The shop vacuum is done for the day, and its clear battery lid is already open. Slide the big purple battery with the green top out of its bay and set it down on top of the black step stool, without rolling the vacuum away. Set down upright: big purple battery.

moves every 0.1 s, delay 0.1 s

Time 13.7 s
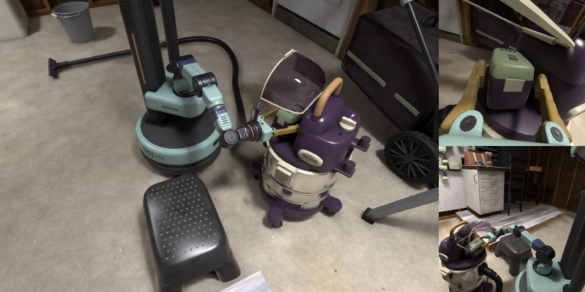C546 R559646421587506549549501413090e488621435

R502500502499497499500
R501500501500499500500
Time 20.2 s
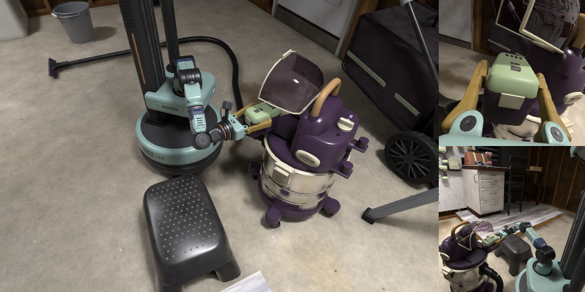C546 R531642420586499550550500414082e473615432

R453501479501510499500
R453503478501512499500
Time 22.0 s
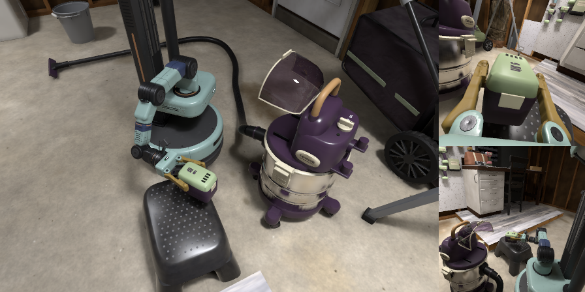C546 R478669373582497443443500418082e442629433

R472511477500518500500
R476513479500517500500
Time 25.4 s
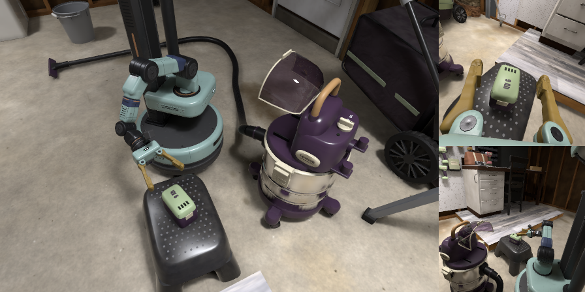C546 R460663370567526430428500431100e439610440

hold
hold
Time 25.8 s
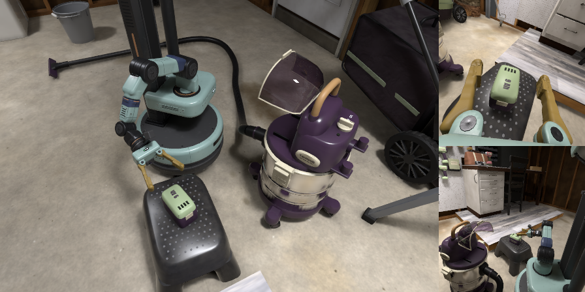C546 R460663370567526430428500431100e439610440

hold
hold
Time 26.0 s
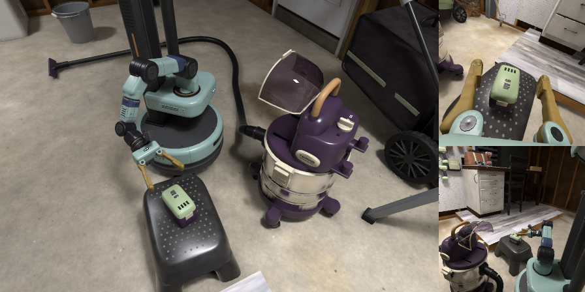C546 R460663370567526430428500431100e439610440

hold
hold
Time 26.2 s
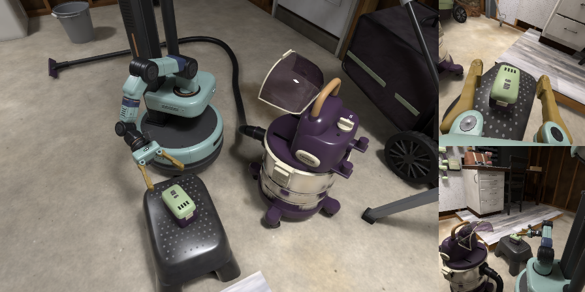C546 R460663370567526430428500431100e439610440

done
